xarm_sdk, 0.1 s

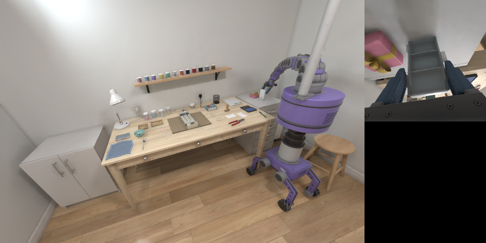R 616 -245 102, 2 55 -84, -100 5 0, 72. Base. Camera -627 1173 736, 84 -22 -50, -32 -94 -12
arm.set_servo_cartesian([616.5, -245.1, 101.8, 179.9, 33.3, -92.6])
arm.set_gripper_position(652)
base.move(0.0, 0.0, 0.0)

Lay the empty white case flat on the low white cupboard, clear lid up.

arm.set_servo_cartesian([618.4, -246.2, 110.0, 179.9, 33.3, -92.6])
arm.set_gripper_position(620)
base.move(0.1, 0.1, 0.0)
